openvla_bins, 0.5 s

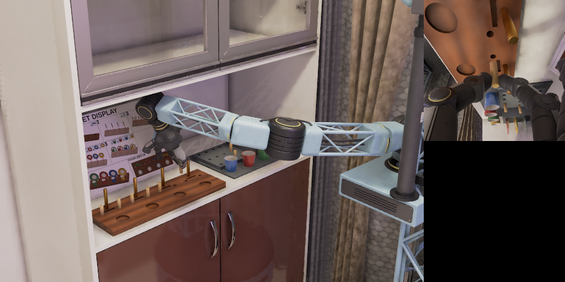R -117 76 2108, 31 71 63, -57 -39 72, 5, tips 0 -14 175, 30 97 176, 0 14 177, -30 95 176. Camera 970, -1 -93 -37

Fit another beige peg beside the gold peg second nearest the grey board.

114 151 124 116 127 136 0 128 128 128 128 128 128 128 128 128 128 128 128
